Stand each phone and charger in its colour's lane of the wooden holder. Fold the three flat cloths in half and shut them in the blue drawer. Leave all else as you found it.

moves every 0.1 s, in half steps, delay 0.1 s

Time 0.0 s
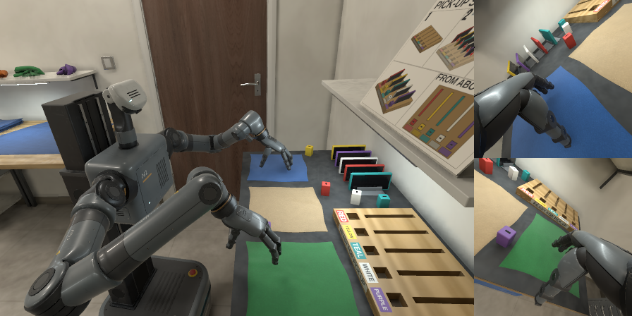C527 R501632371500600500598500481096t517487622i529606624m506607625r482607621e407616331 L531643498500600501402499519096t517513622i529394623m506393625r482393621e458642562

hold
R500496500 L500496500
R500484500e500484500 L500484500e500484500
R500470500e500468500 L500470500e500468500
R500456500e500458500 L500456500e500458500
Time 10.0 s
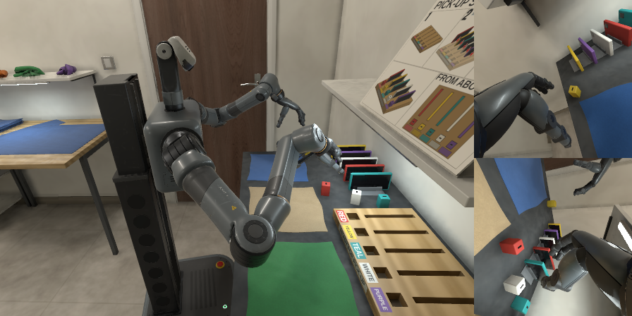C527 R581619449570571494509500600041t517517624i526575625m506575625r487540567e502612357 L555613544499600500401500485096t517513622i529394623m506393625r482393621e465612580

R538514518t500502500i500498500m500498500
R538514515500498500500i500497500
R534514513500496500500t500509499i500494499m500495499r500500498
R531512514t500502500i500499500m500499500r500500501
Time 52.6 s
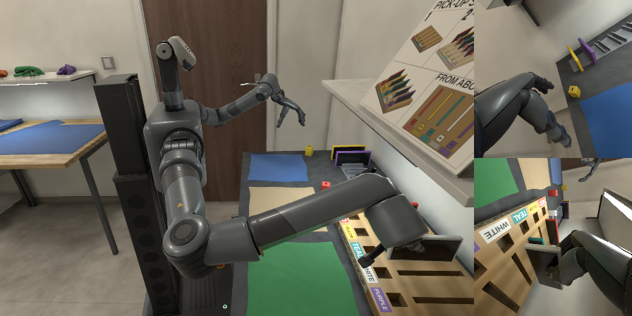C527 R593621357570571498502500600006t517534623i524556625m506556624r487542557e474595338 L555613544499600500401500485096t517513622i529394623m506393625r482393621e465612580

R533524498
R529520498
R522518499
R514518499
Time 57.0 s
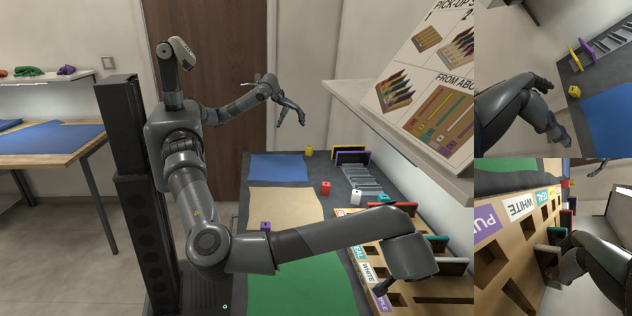C527 R600636357573569500501499600006t517533623i524556625m506555624r486543557e480604342 L555613544499600500401499485096t517513622i529394623m506393625r482393621e464612580

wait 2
R498500499t503521493i499487495m500491496
Rt501505499i500497499m500498499
Rt500499500i500501500m500501500
Rt500499500i500502500m500502500
Rt500499500i500502500m500502500
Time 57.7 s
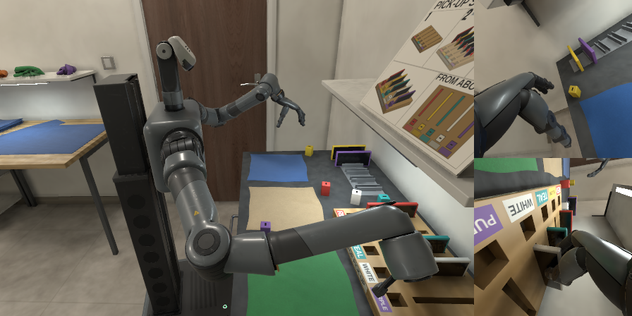C527 R600636357573568500501499600010t517531624i524558625m506557625r486543557e480604342 L555613544499600500401499485096t517513622i529394623m506393625r482393621e465612580

Rt500498500i500502500m500502500
Rt500494500i501510500m500508500r500499502
Rt500489500i501513500m500513500r500499505
Rt500491500i501512499m500512500r500499505
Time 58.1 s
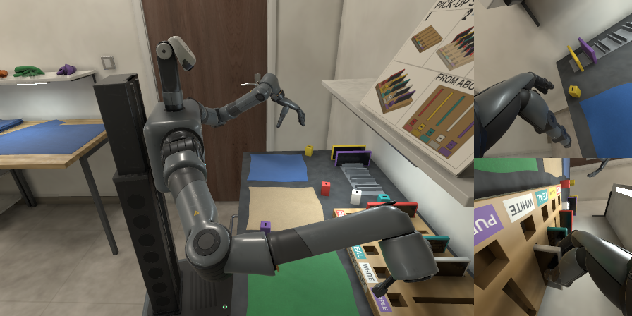C527 R600636357573568500501499600023t517526624i525566625m506565625r487542559e480604342 L555613544499600500401499485096t517513622i529394623m506393625r482393621e465612580

Rt500495500r500499505
Rt500499500r500499505
Ri500501500r500499504
Rr500499503
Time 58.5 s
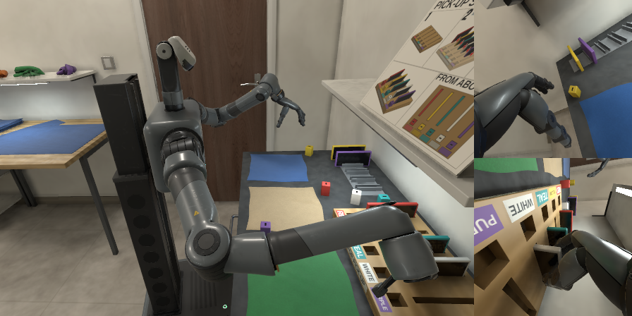C527 R600636357573568500501499600035t517521624i526572624m506572625r487540565e480604342 L555613544499600500401499485096t517513622i529394623m506393625r482393621e465612580

hold
Rr500500501
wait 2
R493492500
R483482502500502500500
R473472503499504502500
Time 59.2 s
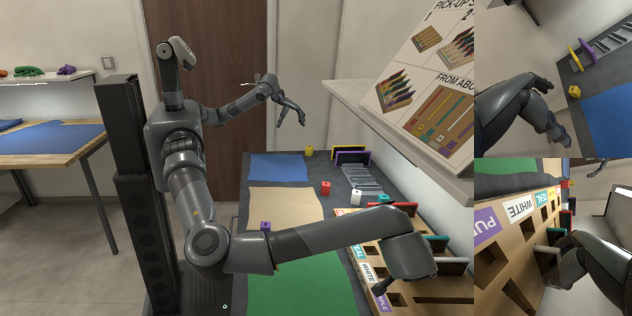C527 R598635357573568500501499600035t517521624i526572625m506572625r487540567e478603341 L555613544499600500401499485096t517513622i529394623m506393625r482393621e464612580

R464464502
R456454504501502503500
R450450510500504504500
R458456536
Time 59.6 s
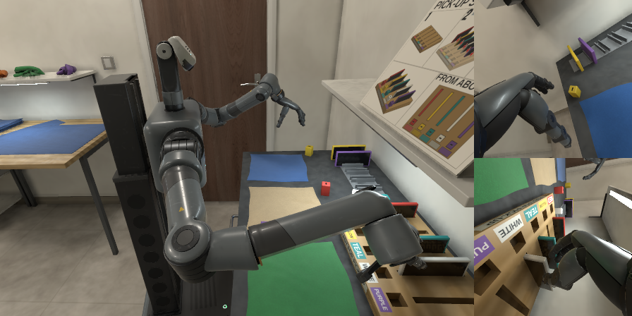C527 R589625358571570497504500600035t517521624i526572625m506572625r487540567e469597337 L555613544499600500401499485096t517513622i529394623m506393625r482393621e465612580

R475468564e477472491
R492484581e496470495
R505496588e510474499
R509500593502500501500
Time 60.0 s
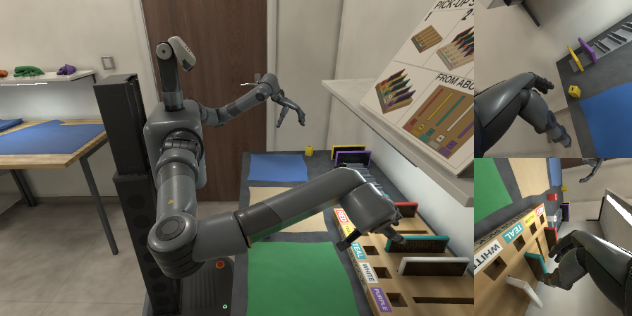C527 R586621374571570496505500600035t517521624i526572625m506572625r487540567e467591336 L555613544499600500401499485096t517513622i529394623m506393625r482393621e465612580

R509500593
R507500592500500500500
R507498592
R507498592
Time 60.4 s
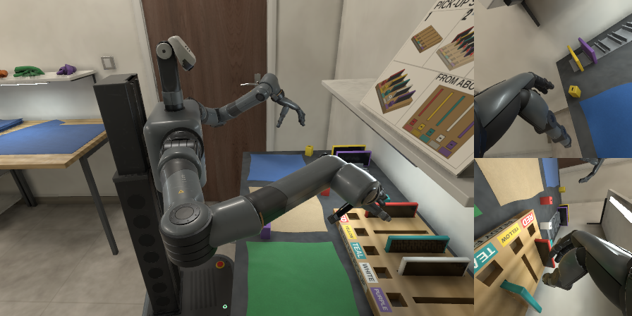C527 R588621393570571496505500600035t517521624i526572625m506572625r487540567e474585337 L555613544499600501401499485096t517513622i529394623m506393625r482393621e464612580

R509500593
R510500591
R510500591
R507500592
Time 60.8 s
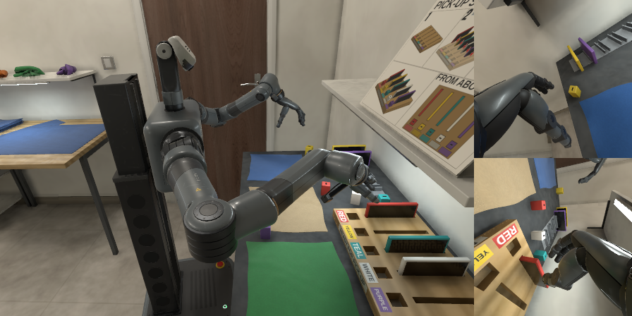C527 R590621413571571496505500600035t517521624i526572625m506572625r487540567e484590340 L555613544499600501401499485096t517513622i529394623m506393625r482393621e464612580

R507500592
R507500592
R508500590
R508500590
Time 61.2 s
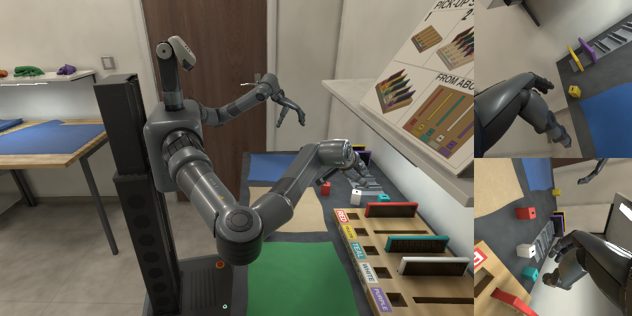C527 R592621433571571496505500600035t517521624i526572625m506572625r487540567e497600349 L555613544499600501401499485096t517513622i529394623m506393625r482393621e464612580

R508500590
R507500592502500501500
R507498592
R508498590
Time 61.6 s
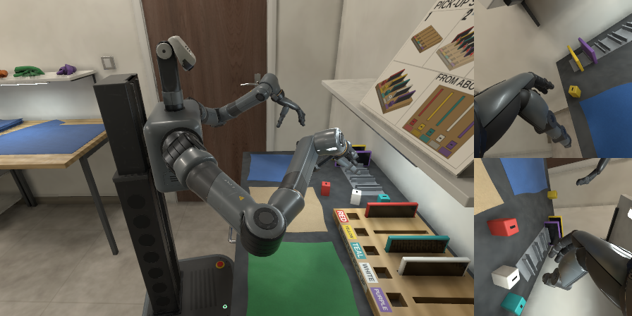C527 R593621453570571496505500600035t517521624i526572625m506572625r487540567e509607361 L555613544499600501401499485096t517513622i529394623m506393625r482393621e464612580

R508500590
R507500592
R507500592
R507500592
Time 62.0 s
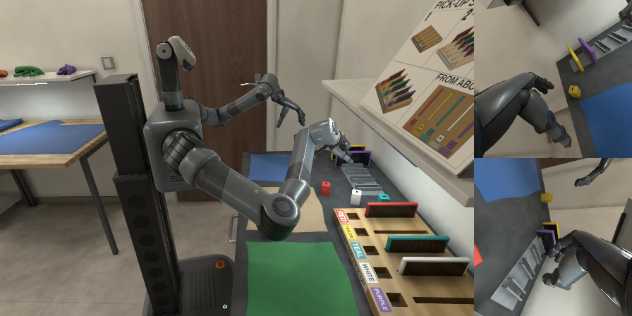C527 R595621472570571496505500600035t517521624i526572625m506572625r487540567e518610377 L555613544499600501401499485096t517513622i529394623m506393625r482393621e464612580

R508500590
R507498585
R506498577
R507500568
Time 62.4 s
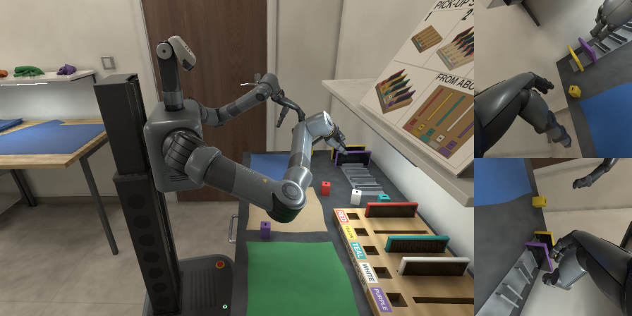C527 R597621491570571496505500600035t517521624i526572625m506572625r487540567e524609393 L555613544499600501401499485096t517513622i529394623m506393625r482393621e464612580

R509502561
R513510549
R519516534
R521520516
